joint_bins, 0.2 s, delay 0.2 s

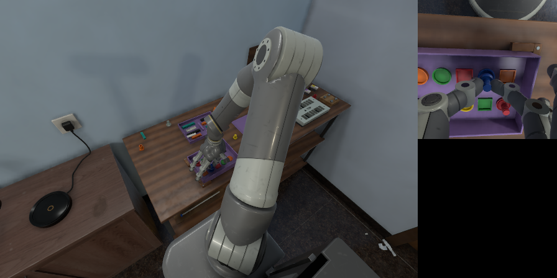R joints 57 35 32 128 -39 31 -99, 418 -176 48, -1 8 -100, 1 100 8, 7, tips 0 -17 175, 30 97 176, 0 13 178, -30 95 177. Torso joints 818. Base. Camera 5 113 843, 54 -36 -76, -55 -83 0

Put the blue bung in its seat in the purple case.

126 129 126 128 127 126 130 0 128 125 129 128 128 128 128 133 131 128 128 128 128 128 128 128
